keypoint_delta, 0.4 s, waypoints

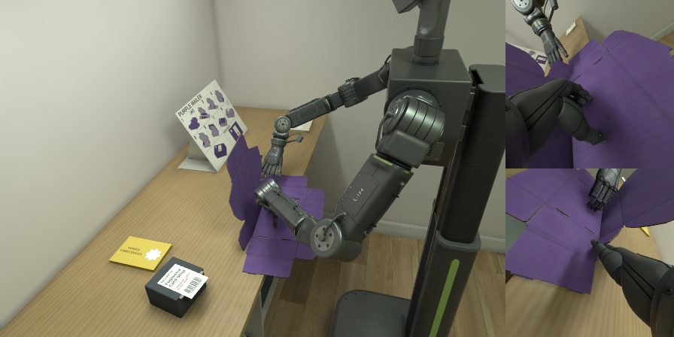R 48 811 1256, 6 99 11, -51 12 -85, 25, tips 47 87 63, 22 120 81, 4 128 86, -15 121 82, -34 103 71. L 24 815 983, 0 100 0, -8 0 -100, 60, tips 12 -2 104, 18 -74 105, 4 -74 105, -10 -76 102, -23 -77 91. Base. Camera 1629, -4 53 85, 100 7 0

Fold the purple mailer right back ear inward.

R552502437527496497503502506t500500500i501500500m500500500r500500500l500499500 L500507500499499493501501502t502498500i500498500m499498501r500500500l500500500 B500500500
